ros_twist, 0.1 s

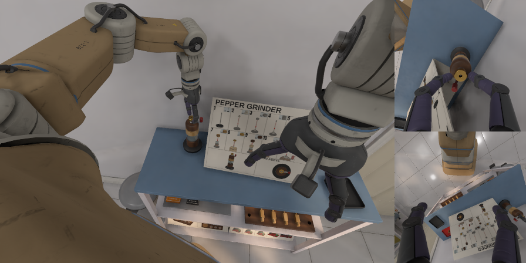R 283 30 406, 0 0 -100, 0 100 0, 126, tips 0 -74 146, 0 74 147. L 455 416 193, 0 0 -100, 46 89 0, 30, tips 0 24 146, 0 -23 146. Base. Head 41 49. Camera 76 54 711, 49 43 -76, 66 -75 0

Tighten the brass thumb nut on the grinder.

right_twist: {linear: {x: 0.000, y: 0.000, z: 0.000}, angular: {x: 0.00, y: 0.00, z: 0.00}}
right_gripper: {position: 0.126}
right_thumb: {thumb_x: 0.000, thumb_y: 0.000, thumb_z: 0.000}
right_index: {index_x: 0.000, index_y: 0.000, index_z: 0.000}
left_twist: {linear: {x: 0.000, y: 0.000, z: 0.000}, angular: {x: 0.00, y: 0.01, z: 2.07}}
left_gripper: {position: 0.031}
left_thumb: {thumb_x: 0.000, thumb_y: 0.000, thumb_z: 0.000}
left_index: {index_x: 0.000, index_y: 0.000, index_z: 0.000}
cmd_vel: {linear: {x: 0.000, y: 0.000}, angular: {z: 0.00}}
head: {pan: 0.00, tilt: 0.00}
